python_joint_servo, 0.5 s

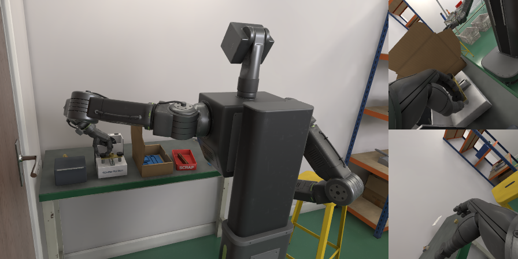R joints -56 16 -7 128 63 43 35, 289 -262 89, 96 28 5, 28 -96 4, 81, tips 13 -10 103, 18 89 104, 3 90 105, -11 90 102, -24 88 86. L joints 98 64 -124 69 143 -72 -104, 485 399 103, -1 0 -100, 3 100 0, 21, tips 15 -22 104, 21 -55 105, 5 -55 105, -8 -36 47, -18 -35 43. Torso joints 719. Base. Camera -691 529 653, 85 -40 -34, -40 -91 8
right.servo_j([-0.983, 0.272, -0.123, 2.229, 1.107, 0.756, 0.609])
right.gripper.move(0.081)
right.move_thumb(0.013, -0.010, 0.103)
right.move_index(0.018, 0.089, 0.104)
right.move_middle(0.003, 0.090, 0.105)
right.move_ring(-0.011, 0.090, 0.102)
right.move_little(-0.024, 0.088, 0.086)
left.servo_j([1.717, 1.112, -2.156, 1.209, 2.491, -1.263, -1.817])
left.gripper.move(0.021)
left.move_thumb(0.015, -0.022, 0.104)
left.move_index(0.021, -0.055, 0.105)
left.move_middle(0.005, -0.055, 0.105)
left.move_ring(-0.008, -0.036, 0.047)
left.move_little(-0.018, -0.035, 0.043)
torso.move(0.719)
base.move(0.000, 0.000, 0.000)

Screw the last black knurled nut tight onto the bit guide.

right.servo_j([-0.981, 0.272, -0.124, 2.226, 1.106, 0.757, 0.610])
left.servo_j([1.881, 1.457, -2.188, 1.773, 1.716, -0.637, -0.276])
left.gripper.move(0.027)
left.move_thumb(0.014, -0.019, 0.104)
left.move_index(0.020, -0.059, 0.105)
left.move_middle(0.005, -0.059, 0.105)
left.move_ring(-0.008, -0.034, 0.051)
left.move_little(-0.018, -0.034, 0.045)
torso.move(0.720)
